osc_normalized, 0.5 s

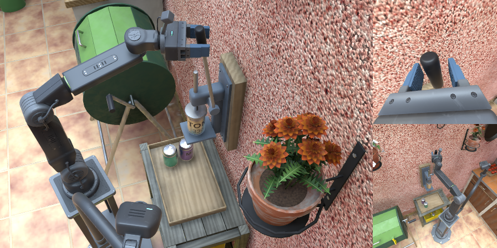R 441 -141 869, 83 -56 -2, -56 -82 -5, 56. Camera -13 -786 1593, 30 50 -81, 84 -54 -2

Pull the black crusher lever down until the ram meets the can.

[-0.320, 0.207, 0.003, 0.007, -0.010, 0.000, -1.00]
